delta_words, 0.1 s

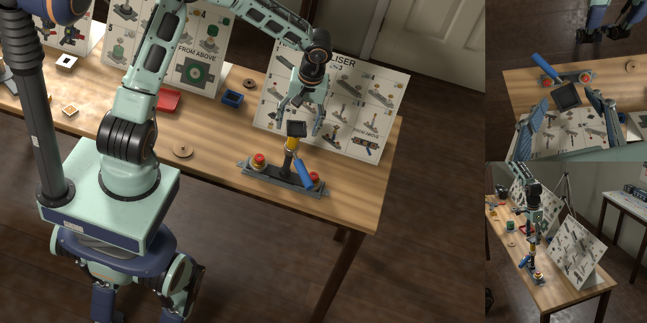R 278 1182 1097, 0 100 0, -98 0 18, 86. Base. Camera 1425, 8 77 63, 99 -11 0

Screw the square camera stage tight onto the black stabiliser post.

R right 0 ccw 7 B500500500
